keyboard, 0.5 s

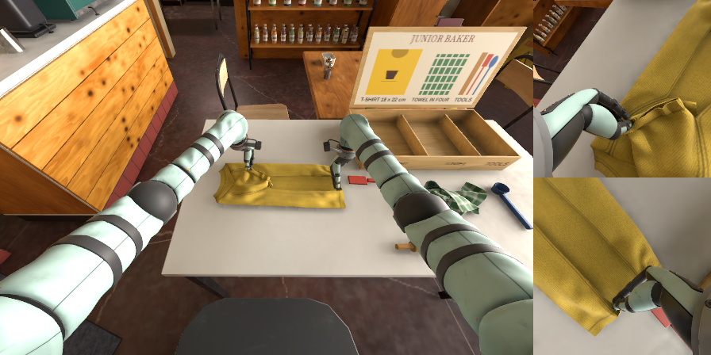R 237 569 385, -1 64 -76, 1 76 64, 0, tips 9 35 105, 15 39 104, 3 42 106. L -66 561 460, -1 91 -41, -21 -40 -89, 0, tips 14 -37 102, 18 -47 104, 3 -45 103. Base. Head 0 46. Camera 1355, 0 80 59, 100 0 0

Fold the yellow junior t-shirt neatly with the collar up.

R> z15 thumb -1 -27 6 index 1 22 5 middle -1 18 3 L> z17 thumb -2 19 4 index 1 -12 3 middle 0 -10 2
